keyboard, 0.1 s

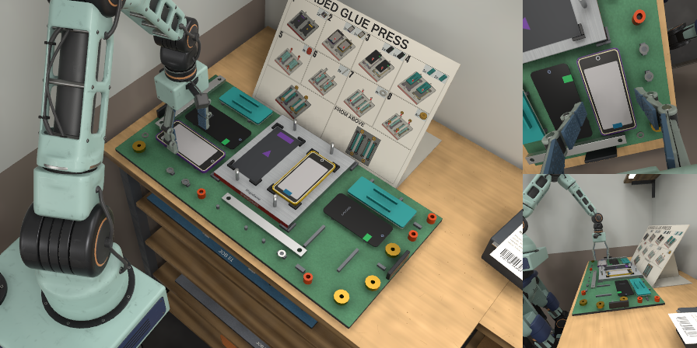R -150 1072 970, 0 100 0, -66 0 -75, 84. Base. Camera 1137, 1 78 62, 100 -1 0

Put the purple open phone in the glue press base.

> f7 w1
